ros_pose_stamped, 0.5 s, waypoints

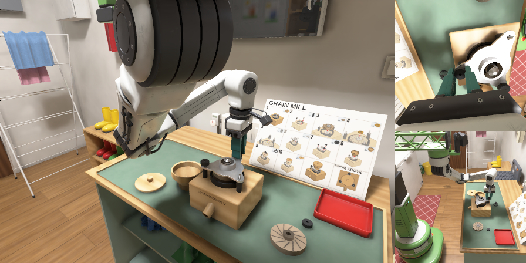R 737 95 172, 0 0 -100, -100 -5 0, 25. Camera 149 -194 516, 73 57 -38, 61 -79 -3
pose: {position: {x: 0.7368, y: 0.0947, z: 0.1719}, orientation: {x: 0.724, y: -0.690, z: 0.001, w: 0.001}}
gripper: {position: 0.0254}

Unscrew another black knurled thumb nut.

pose: {position: {x: 0.7373, y: 0.0948, z: 0.1718}, orientation: {x: 0.785, y: -0.619, z: 0.000, w: 0.001}}
gripper: {position: 0.0404}
